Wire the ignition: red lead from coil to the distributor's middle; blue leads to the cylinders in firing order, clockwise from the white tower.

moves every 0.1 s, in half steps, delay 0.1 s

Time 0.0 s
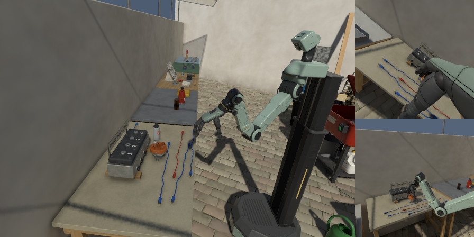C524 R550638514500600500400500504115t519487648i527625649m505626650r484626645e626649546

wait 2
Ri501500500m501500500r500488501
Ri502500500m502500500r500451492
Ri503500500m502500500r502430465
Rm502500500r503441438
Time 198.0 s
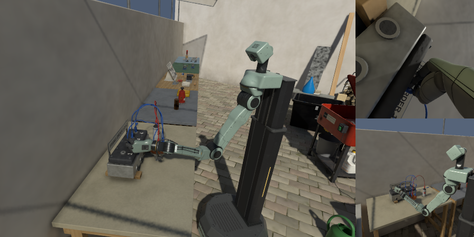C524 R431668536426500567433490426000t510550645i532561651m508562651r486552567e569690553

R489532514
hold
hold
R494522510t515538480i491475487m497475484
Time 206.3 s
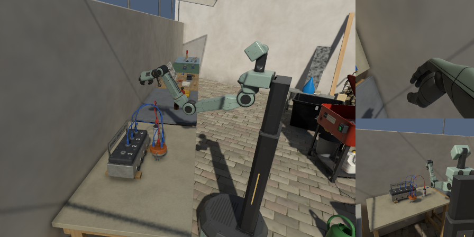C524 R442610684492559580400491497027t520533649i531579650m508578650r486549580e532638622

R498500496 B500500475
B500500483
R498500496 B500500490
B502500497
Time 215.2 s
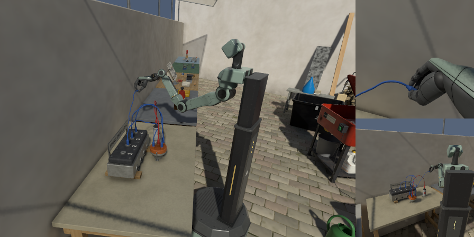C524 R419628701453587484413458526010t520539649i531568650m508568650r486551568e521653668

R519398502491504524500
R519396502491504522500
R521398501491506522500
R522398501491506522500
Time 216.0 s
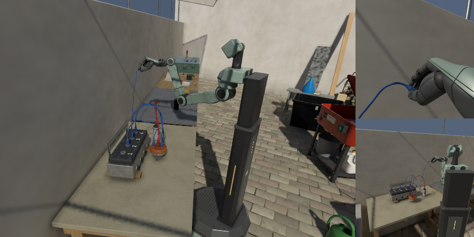C524 R429582700427565480433437539010t519539649i531568650m508568650r486551568e522642676

R564418485493504514500
R574428483495502513500
R581436480496500511500
R589444478
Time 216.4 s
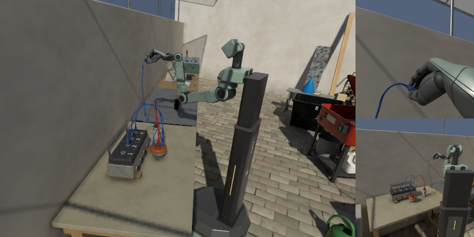C524 R443565697419555479442432544010t519539649i531568650m508568650r486551568e525638681

R593452476t503520493r500501500
R595458475
R596464475
R596470475
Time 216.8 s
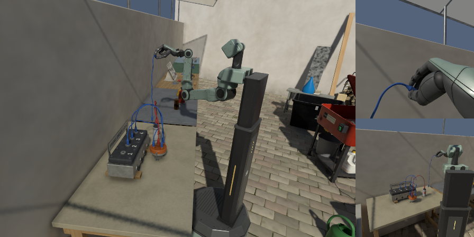C524 R464554692419554479443431544010t520539648i531568650m508568650r486552568e531633689

R593474476
R581478480
R565482483
R547488487
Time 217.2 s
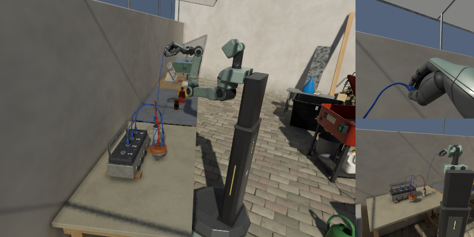C524 R483549687418554479443431544010t520539648i531568650m508568650r486552568e541627698

R532492492
R516496497
hold
hold
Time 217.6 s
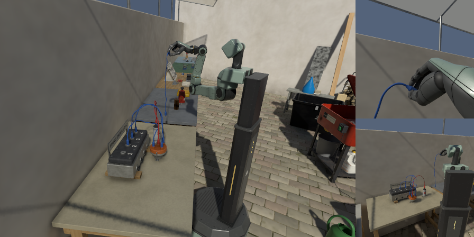C524 R489547686419554479442431544010t520539648i531568650m508568650r486552568e547624702

hold
hold
B497500500
B487500500
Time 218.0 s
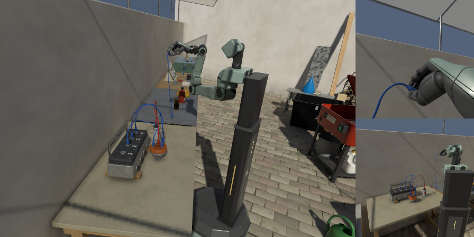C524 R488548686419555478442431544010t520539648i531568650m508568650r486552568e547624702

B473500500
B461500500
B453500500
B449500500
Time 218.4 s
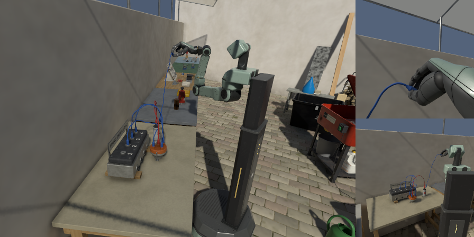C524 R499548678419555478442431544010t520539648i531568650m508568650r486552568e555624696

R500500500 B450500500
B456500500
B466500500
B478500500
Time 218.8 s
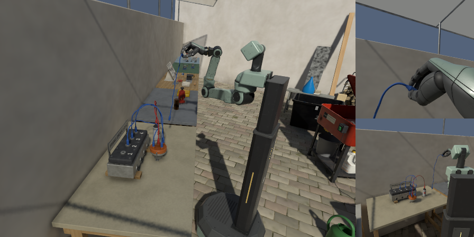C524 R516547666419554478442431544010t520539648i531568650m508568650r486552568e572624683

hold
hold
B500500500
hold
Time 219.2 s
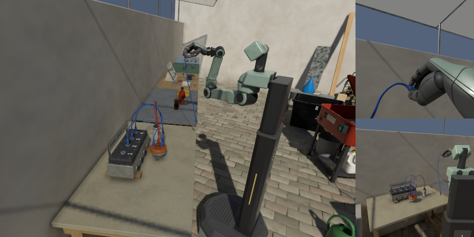C524 R519548664419555478442431544010t520539648i531568650m508568650r486552568e577624680

hold
hold
Rt504520493
hold
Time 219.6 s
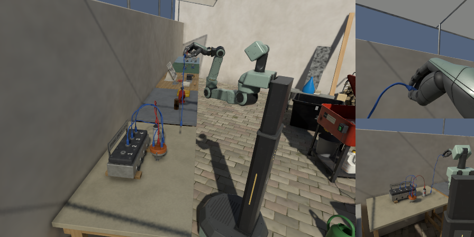C524 R520547663419554478442431544010t520539648i531568650m508568650r486552568e577624680

hold
hold
hold
hold
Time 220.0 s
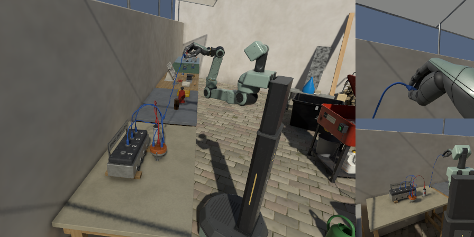C524 R519547664419554478442431544010t520539648i531568650m508568650r486552568e577624680

hold
hold
hold
hold
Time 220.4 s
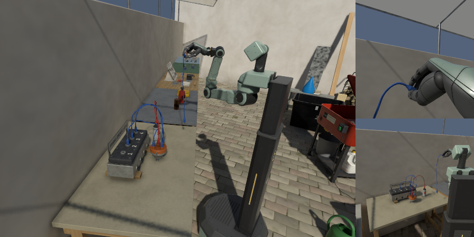C524 R519548664419555478442431544010t520539648i531568650m508568650r486552568e577624680

hold
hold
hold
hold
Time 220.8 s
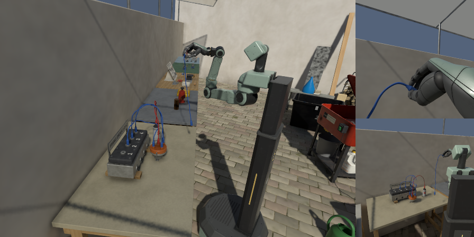C524 R519548664419555478442431544010t520539648i531568650m508568650r486552568e577624680

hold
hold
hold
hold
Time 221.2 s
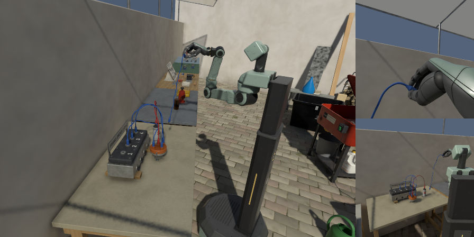C524 R519548664419555478442431544010t520539648i531568650m508568650r486552568e577624680

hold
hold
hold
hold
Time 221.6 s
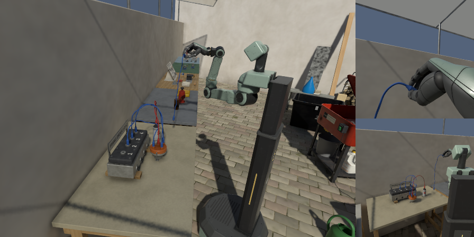C524 R519548664419555478442431544010t520539648i531568650m508568650r486552568e577624680

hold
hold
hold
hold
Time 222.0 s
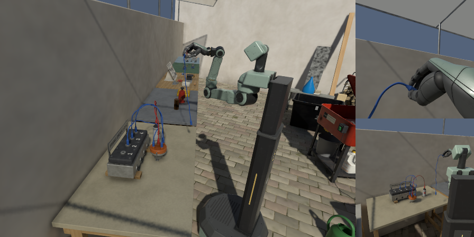C524 R519548664419555478442431544010t520539648i531568650m508568650r486552568e577624680

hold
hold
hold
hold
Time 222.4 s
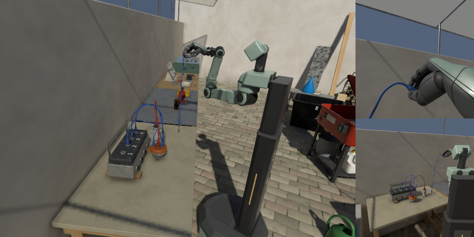C524 R519548664419555478442431544010t520539648i531568650m508568650r486552568e577624680

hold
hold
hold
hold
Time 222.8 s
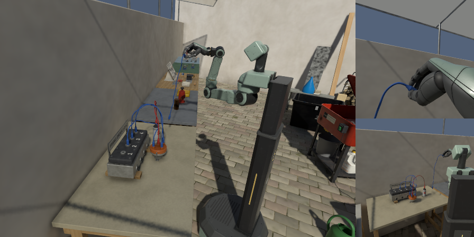C524 R519548664419555478442431544010t520539648i531568650m508568650r486552568e577624680

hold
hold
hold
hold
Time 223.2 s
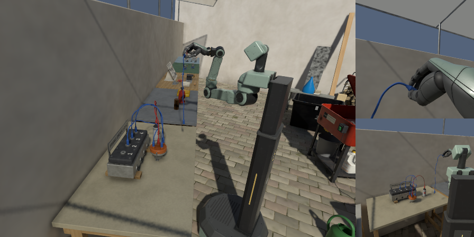C524 R519548664419555478442431544010t520539648i531568650m508568650r486552568e577624680

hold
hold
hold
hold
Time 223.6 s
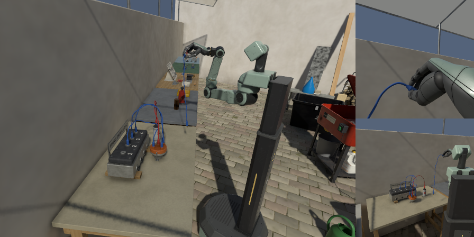C524 R519548664419555478442431544010t520539648i531568650m508568650r486552568e577624680

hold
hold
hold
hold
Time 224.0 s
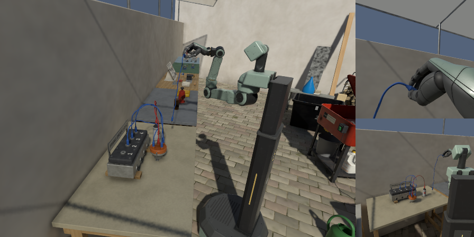C524 R519548664419555478442431544010t520539648i531568650m508568650r486552568e577624680

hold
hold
Rt502520494i499490497
hold
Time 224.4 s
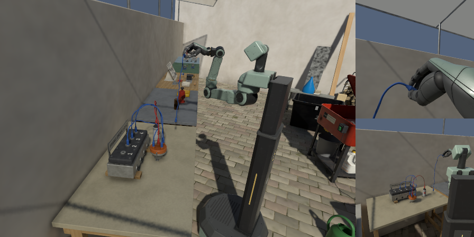C524 R519548664419555478442431544010t520539648i531568650m508568650r486552568e577624680

hold
hold
hold
hold
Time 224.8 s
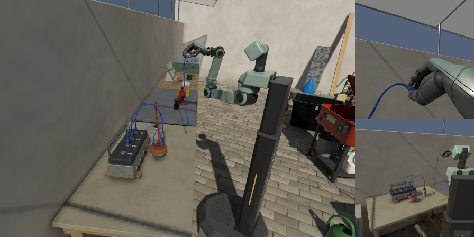C524 R519548664419555478442431544010t520539649i532567651m508568650r486552568e577624680

hold
hold
hold
hold
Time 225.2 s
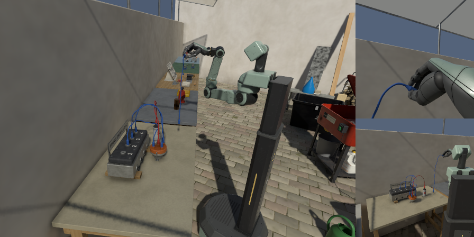C524 R519548664419555478442431544010t520539649i532567651m508568650r486552568e577624680

hold
hold
hold
hold
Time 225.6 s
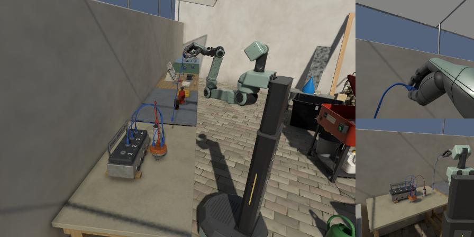C524 R519548664419555478442431544010t520539649i532567651m508568650r486552568e577624680

hold
Rt504521493m499492497
hold
hold
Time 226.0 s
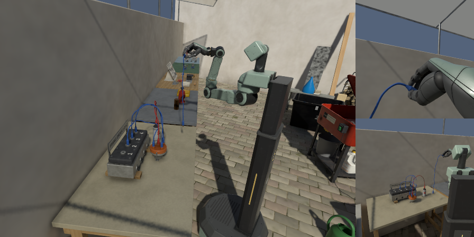C524 R519548664419555478442431544010t520539649i532568651m508569650r486552568e577624680

hold
hold
hold
hold
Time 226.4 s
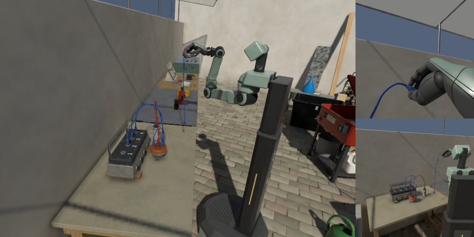C524 R519548664419555478442431544010t520539649i532568651m508569650r486552568e577624680

hold
hold
hold
hold
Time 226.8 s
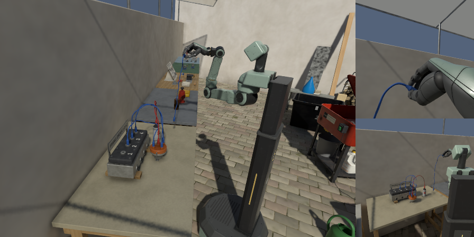C524 R519548664419555478442431544010t520539649i532568651m508569650r486552568e577624680

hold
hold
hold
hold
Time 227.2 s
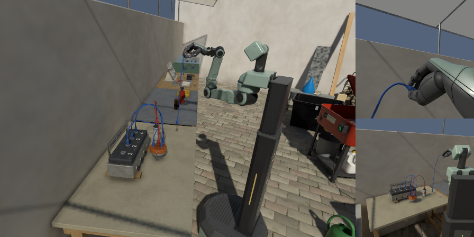C524 R519548664419555478442431544010t520539649i532568651m508569650r486552568e577624680

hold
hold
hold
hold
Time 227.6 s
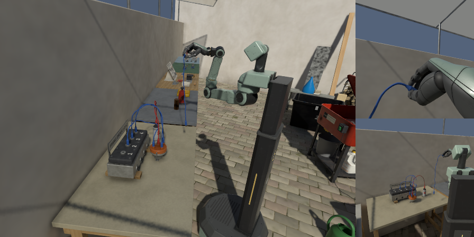C524 R519548664419555478442431544010t520539649i532568651m508569650r486552568e577624680

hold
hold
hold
Ri497490496
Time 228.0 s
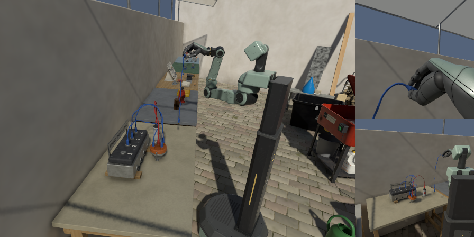C524 R519548664419555478442431544010t520539649i532568651m508569650r486552568e577624680

hold
hold
hold
hold
